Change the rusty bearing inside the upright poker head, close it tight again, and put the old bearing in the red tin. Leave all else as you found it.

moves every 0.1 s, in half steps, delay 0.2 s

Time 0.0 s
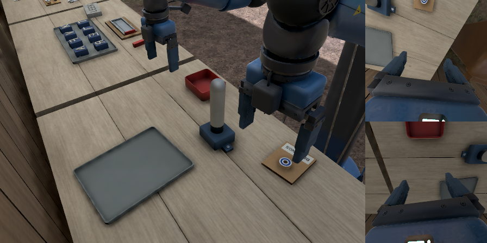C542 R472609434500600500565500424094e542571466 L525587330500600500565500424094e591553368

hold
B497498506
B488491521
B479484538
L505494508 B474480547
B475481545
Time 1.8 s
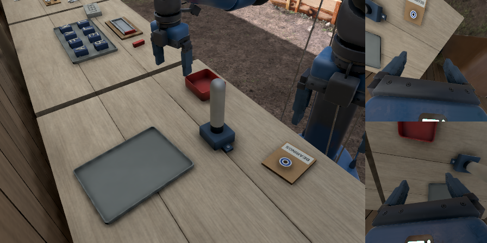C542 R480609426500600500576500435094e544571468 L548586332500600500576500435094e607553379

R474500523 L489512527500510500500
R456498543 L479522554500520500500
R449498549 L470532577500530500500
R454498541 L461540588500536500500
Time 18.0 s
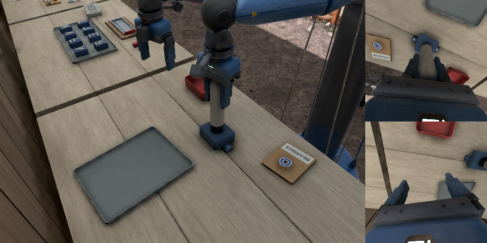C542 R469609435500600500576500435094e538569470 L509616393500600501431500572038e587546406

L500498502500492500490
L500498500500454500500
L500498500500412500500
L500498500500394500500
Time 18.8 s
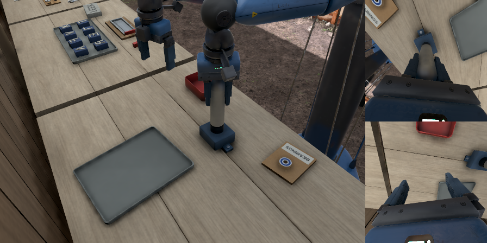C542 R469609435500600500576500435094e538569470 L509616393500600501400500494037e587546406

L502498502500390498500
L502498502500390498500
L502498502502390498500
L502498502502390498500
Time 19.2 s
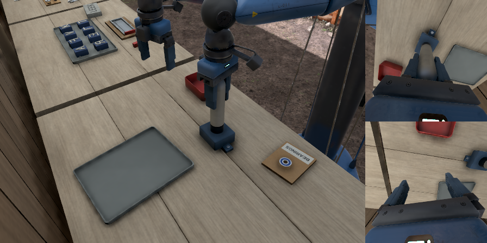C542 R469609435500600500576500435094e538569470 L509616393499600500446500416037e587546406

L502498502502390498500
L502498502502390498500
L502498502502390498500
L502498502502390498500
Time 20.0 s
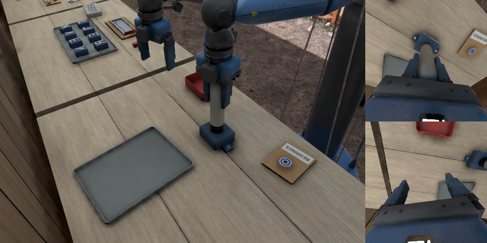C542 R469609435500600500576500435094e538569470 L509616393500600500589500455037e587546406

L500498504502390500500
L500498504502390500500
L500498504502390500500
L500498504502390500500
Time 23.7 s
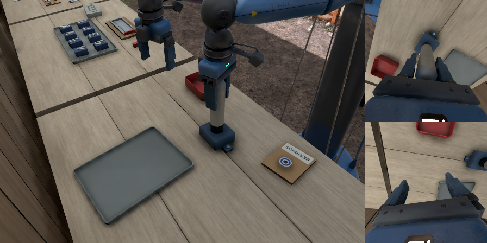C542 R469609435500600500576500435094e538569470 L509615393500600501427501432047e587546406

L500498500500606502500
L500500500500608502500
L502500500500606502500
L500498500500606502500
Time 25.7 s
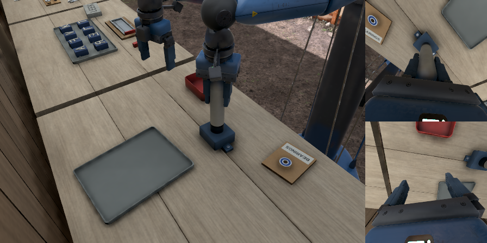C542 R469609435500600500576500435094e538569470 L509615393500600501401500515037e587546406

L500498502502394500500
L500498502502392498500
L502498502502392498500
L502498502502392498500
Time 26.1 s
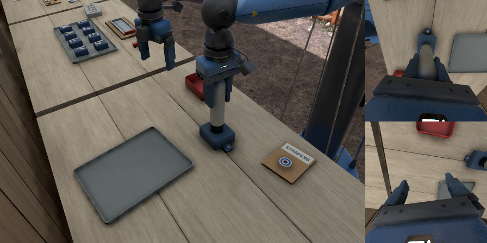C542 R469609435500600500576500435094e538569470 L509615393500600500415500447037e587546406

L502498502502392498500
L502498502502392498500
L502498502502392498500
L502498502502392498500
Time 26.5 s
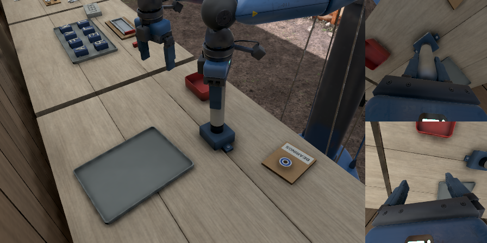C542 R469609435500600500576500435094e538569470 L509615393500600500492500400037e587546406

L502498502502394498500
L502498502502392498500
L502498502502392498500
L502498504502392500500
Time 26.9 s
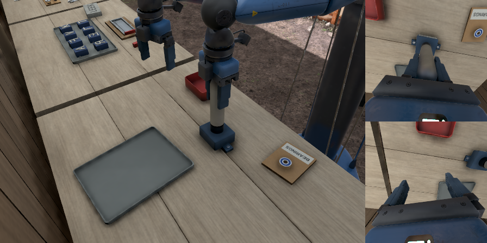C542 R469609435500600500576500435094e538569470 L509615393500600500567500426037e587546406

L502498504502392500500
L500498504502392500500
L500498504502392500500
L500498502502392500500
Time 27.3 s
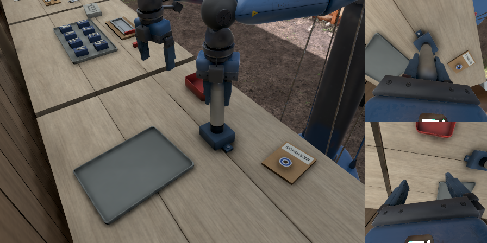C542 R469609435500600500576500435094e538569470 L509615393500600500600500499037e587546406

L500498502502392500500
L500498502502394500500
L500498502502394500500
L500498502502392500500
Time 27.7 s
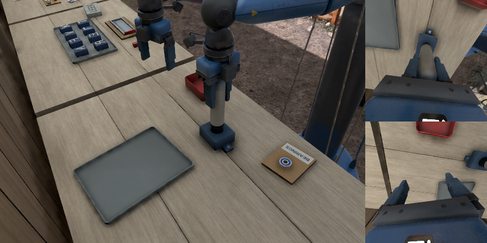C542 R469609435500600500576500435094e538569470 L509615393500600500570500572037e587546406

L500498502502400500511
L500498502502438500500
L500498502502478500500
hold
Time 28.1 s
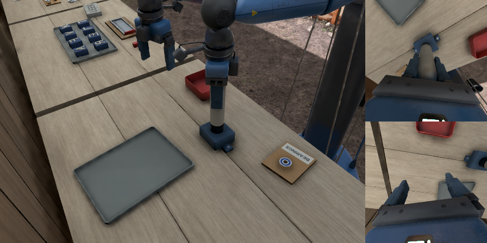C542 R469609435500600500576500435094e538569470 L509615393500600500510500600037e587546406

hold
hold
hold
hold
hold
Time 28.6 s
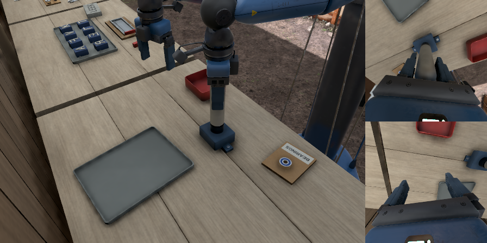C542 R469609435500600500576500435094e538569470 L509615393500600501508499600048e587546406

L500500502500544502500
L500500502500590502500
L500500500500606500500
L500498500500608500500
L500498500500608502500
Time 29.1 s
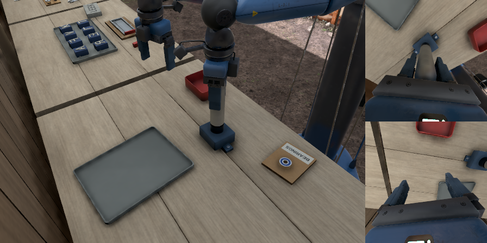C542 R469609435500600500576500435094e538569470 L509615393500600501540499592048e587546406

L502500500500608502500
L502500500500608500500
L500500500500608500500
L500498500500608502500
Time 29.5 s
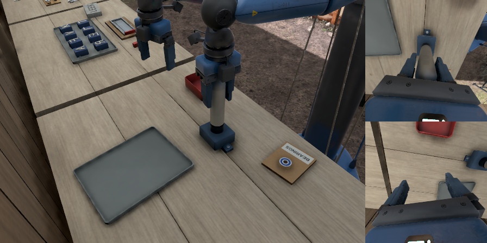C542 R469609435500600500576500435094e538569470 L509615393500600501594500533048e587546406

L500500500500608502500
L500500500500606500500
L500498500500608500500
L502498500500608500500
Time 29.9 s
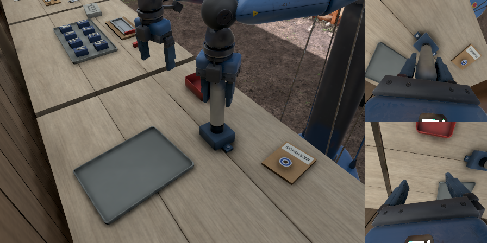C542 R469609435500600500576500435094e538569470 L509615393500600501583501444048e587546406

L502500500500608502500
L500500500500608502500
L500500502500606500500
L500498502500606500500
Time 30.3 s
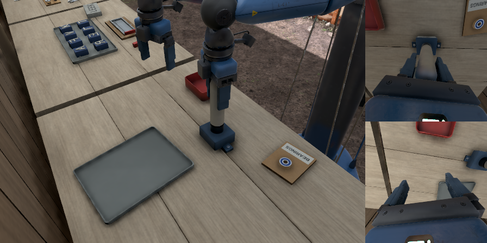C542 R469609435500600500576500435094e538569470 L509615393500600501526501403048e587546406

L500500500500608502500
L500500500500608502500
L502498500500608500500
L502498500498608500500
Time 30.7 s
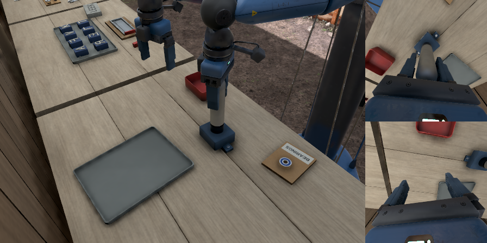C542 R469609435500600500576500435094e538569470 L509615393500600501439501421048e587546406

L500500500500608502500
L500500500500608502500
L500498500500608502500
L502500502500608500500
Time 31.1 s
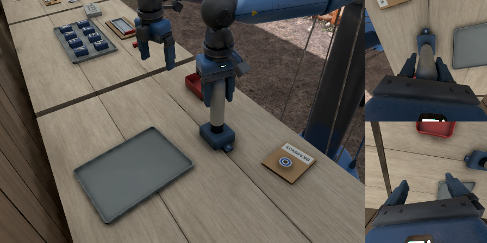C542 R469609435500600500576500435094e538569470 L509615393500600501400500491048e587546406

L500500500500608500500
L500500500500608502500
L500498500500600502460
L502500500500566500460
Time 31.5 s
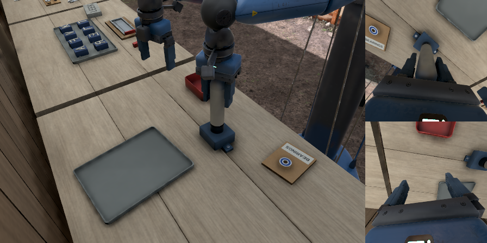C542 R469609435500600500576500435094e538569470 L509615393500600501426499567048e587546406

L500498500500532500460
hold
hold
L500500502500500500470
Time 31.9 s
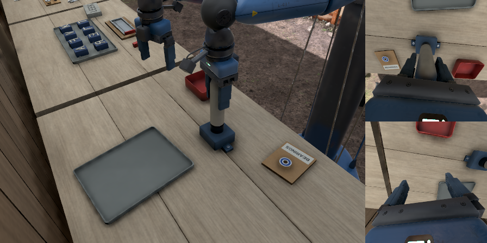C542 R469609435500600500576500435094e538569470 L509615393500600501460499592043e587546406

L500500502500500500490
L500500502500500500490
R500500500500504500460 L500500502500492500490
R500500502500528500460 L500500502500454500500
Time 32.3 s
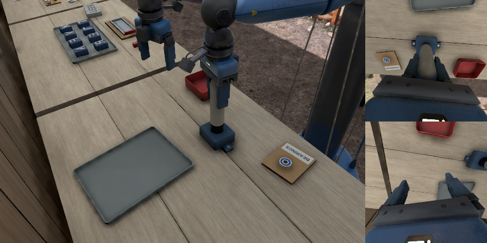C542 R469609435500600500576500435094e538569470 L509615393500600500460500592037e587546406

R500498502500552500460 L500500502500414500500
R500498502500562500460 L500500502500394500500
R500500500500562500500 L500500502500390500500
R500500500500562500500 L500500502500392500500
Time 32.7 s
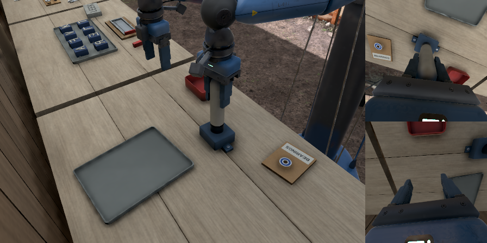C542 R469609435500600500551500414058e538569470 L509615393500600501418500557037e587546406

R500498500500564500500 L500500502500392500500
R500498500500564500500 L500500502500392500500
R500500500500564500500 L500500502500390498500
R500500502500564500500 L500500502500390498500
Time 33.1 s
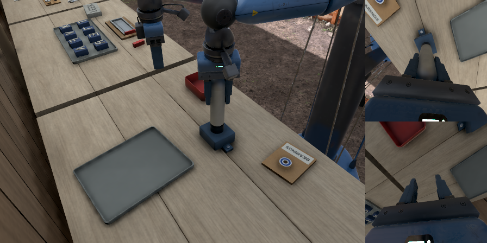C542 R469609435500600500505500400047e538569470 L509615393500600501402500479037e587546406

R500500502500564500500 L502500502500392498500
R500500502500564500500 L502500502502392498500
R500500500500564500500 L502500502502392498500
R500498500500564500500 L502500502502392498500
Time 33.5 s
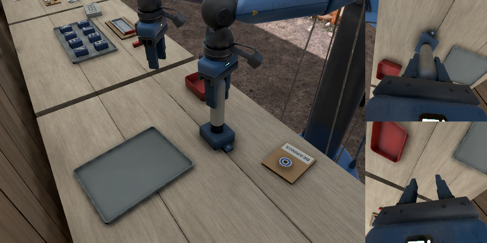C542 R469609435500600500463500407047e538569470 L509615393500600500441500419037e587546406

R502498500500562500500 L502500502502390498500
R502500502500562500500 L502500502502390498500
R500500502500564500500 L502500502502390498500
R500500500500564502500 L502500502502392498500
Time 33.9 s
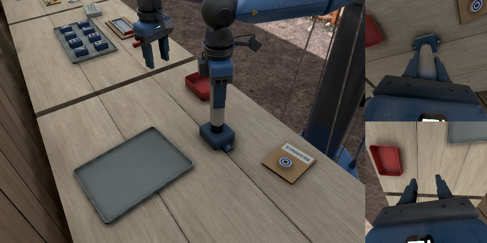C542 R469609435500600500420501440047e538569470 L509615393499600500530500404037e587546406

R500498500500564502500 L502500504502392498500
R500498500500564500500 L502500504502390500500
R500498500500564500500 L502500504502390500500
R500500502500564500500 L500500504502392500500
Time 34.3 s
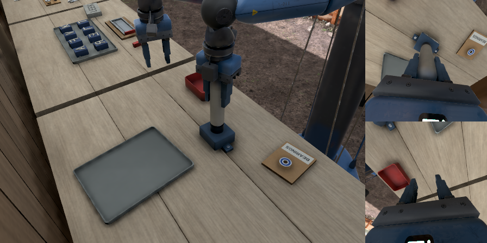C542 R469609435500600500401500485047e538569470 L509615393500600500590500457037e587546406

R502500502500558500500 L500500504502392500500
R500498502498536500500 L500500504502392500500
L500500504502390500500
R500500502500502500500 L500500504502390500500
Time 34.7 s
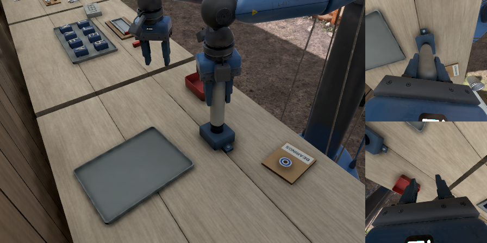C542 R469609435500600500403500524047e538569470 L509615393500600500593500537037e587546406

L500500502502392500500
L500500502502392500500
L500498502502398500500
L500492502502436500500
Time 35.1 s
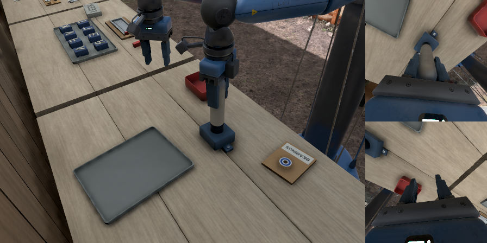C542 R469609435500600500403500525047e538569470 L509615393500600500535500594037e587546406

L500486502
L500484502
hold
hold
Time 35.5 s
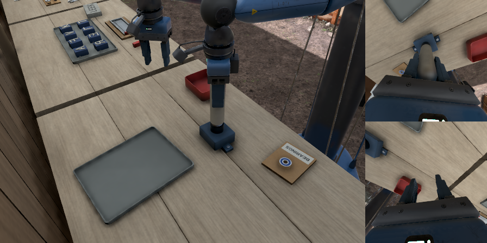C542 R468609435500600500403500525047e538569470 L509613393501600501508499600037e587546406

hold
hold
hold
R513498487492500503500 L500466500
R525494471483500506500 L500432500
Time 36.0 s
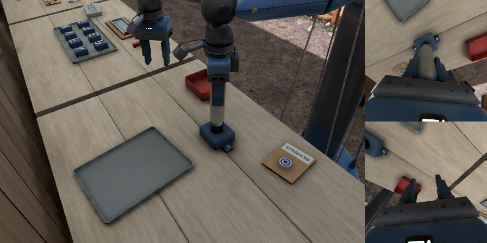C542 R469609435500600500403500525047e538569470 L509613393500600501508499600037e587546406

R540486456473500507500 L500412500
R551478445467500507500 L502404502
R556474438465500510500 L502402500
R560472434467500509500 L502412496500498500500
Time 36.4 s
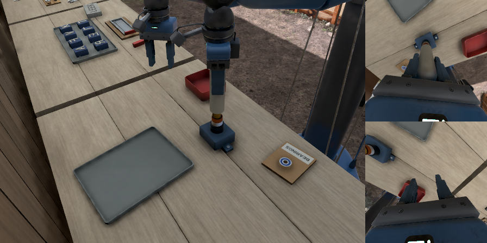C542 R473608429497599488403500525047e543572472 L509602393501600501508499600037e587546406

R563472427467500507500 L504438478500494500500
R565472425465500508500 L509464453500492500500
R567474425465500508500 L517482426500486500500
R569478425465500508500 L524492405500482500500
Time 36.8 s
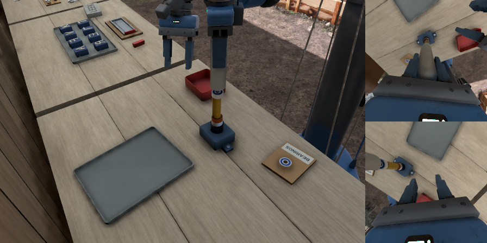C542 R486602414490592463403500525047e555576476 L509584391500600501506499600037e586544405

R571490424465500508500 L532498398500480500500
R567504429469498507500 L536498400500480500500
R547524451479498506500 L540498403498480500500
R526542475486500503500 L539498408498480500500
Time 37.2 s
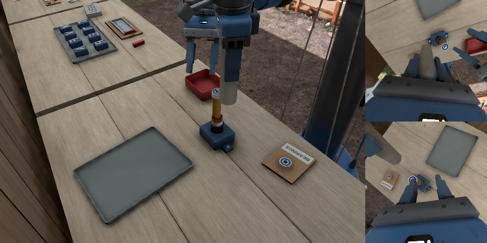C542 R501598397484579440403500526047e567578482 L514582372500600501494499600037e588543395

R509544491 L535498426500484500500
R502536498 L527496447500488500500
R500520502 L513496473
hold
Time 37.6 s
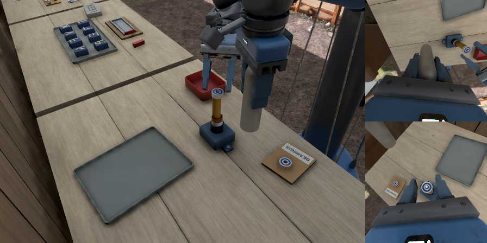C542 R508606389483571432403500525047e573579486 L523583351500600501479499598037e592543385

hold
hold
hold
R504500504 L502496502
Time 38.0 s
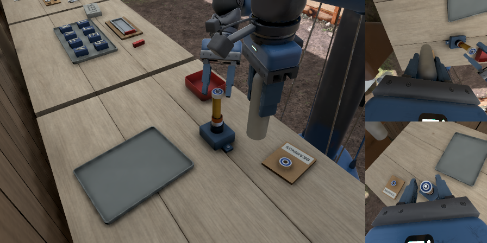C542 R508608390483571432403500525047e573579487 L524583348500600501477499597037e592543384

R507502505498500500460
R506502503498500500460
R502500504500500500460
R502498502500500500460
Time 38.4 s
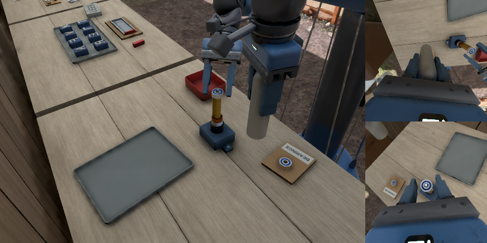C542 R508608390483571431403500525047e574579488 L524583348500600501477499597037e592543384

R502498502500498500472
hold
R502496502
R502484502
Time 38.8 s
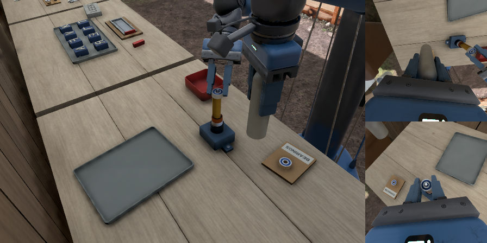C542 R508608390483571431403500524028e574579488 L524583348500600501477499597037e592543384

R502468502
R502450502
R498440500
R481444494
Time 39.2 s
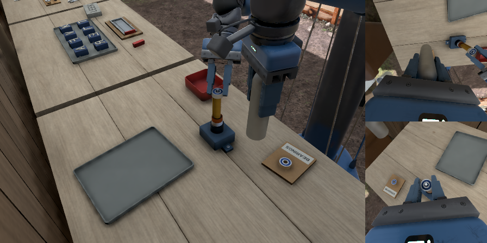C542 R508606390484572433403501524027e573579487 L523583348500600501477499597037e592543384

R461468490
R433496479500498500500
R415522473
R413540473500498500500
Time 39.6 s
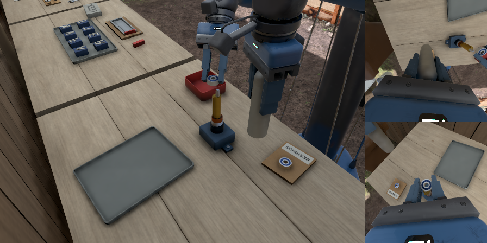C542 R502596388483570431403500524027e566578480 L524582349500600501477499597037e593543384

R421552476
R431562479500498500500
R440568482
R450576485
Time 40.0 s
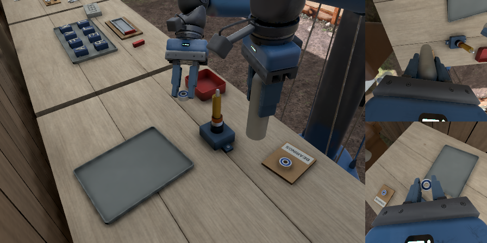C542 R485605383485570431402501522027e556576473 L523583348500600501477499597037e592543384

R456584486500500502500
R463592490
R471594493502498500500
R485588495
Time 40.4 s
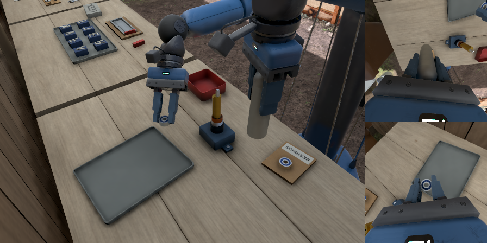C542 R472624378485570430402500521027e543570466 L524583349500600501477499597037e593543384

R494578499
R500558504
R502536504
R504518502
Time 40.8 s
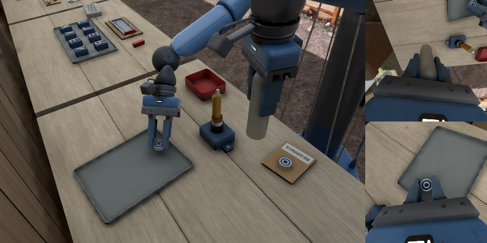C542 R468642377486571431402501520027e534565460 L524583348500600501477499597037e592543384

hold
R504504502500500500500 L500496500
hold
R502504502502500500510
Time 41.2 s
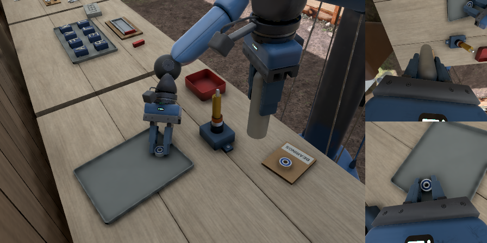C542 R468645377485570430402500520027e533563459 L524583349500600501477499597037e592543384

R502504502502500500508
hold
R504504502
R506500501
